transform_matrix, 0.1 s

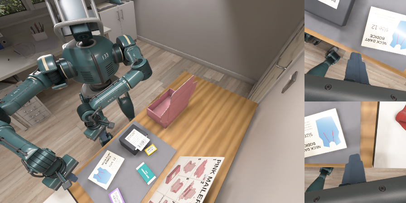R 547 -283 944, 7 5 -100, 56 -83 0, 0. L 429 -111 947, 8 5 -100, 56 -83 0, 0. Base. Camera 848 -58 1621, -57 32 -76, 50 87 -1
right matrix: 0.826 0.559 0.074 0.547 0.557 -0.829 0.049 -0.283 0.089 0.000 -0.996 0.944; gripper: 0.000
left matrix: 0.823 0.562 0.080 0.429 0.560 -0.827 0.052 -0.111 0.095 0.002 -0.995 0.947; gripper: 0.000
base: 0.000 0.000 0.000

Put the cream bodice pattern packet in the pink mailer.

right matrix: 0.824 0.559 0.091 0.569 0.556 -0.829 0.059 -0.267 0.108 0.002 -0.994 0.933
left matrix: 0.821 0.562 0.097 0.450 0.559 -0.827 0.061 -0.094 0.114 0.004 -0.993 0.934
